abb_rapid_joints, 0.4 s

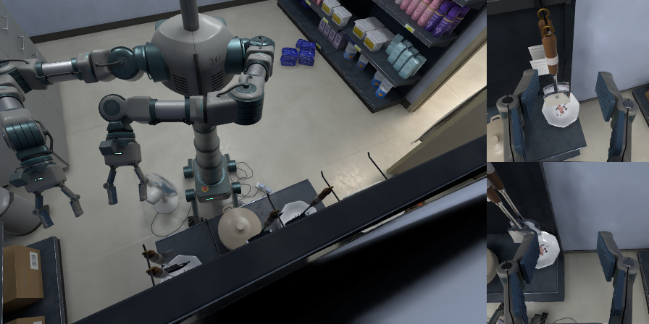R joints 47 90 -35 121 -104 47 25, 508 -401 1301, 80 20 -57, 23 -97 -1, 60. L joints 107 -16 -88 82 -135 95 91, 507 -222 1358, 87 -3 -49, -5 -100 -3, 60. Torso joints 538. Camera 766 -17 1944, -47 15 -87, 19 98 6
T_ROB_R: MoveAbsJ [46.6,90.4,-35.5,121.4,-104.3,47.0,24.9], vmax, fine, tool0;
T_ROB_R: g_MoveTo 60.4;
T_ROB_L: MoveAbsJ [106.6,-15.9,-87.8,81.9,-134.8,95.0,91.4], vmax, fine, tool0;
T_ROB_L: g_MoveTo 59.8;
Set_torso [538.2];

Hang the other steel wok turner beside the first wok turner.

Stop;
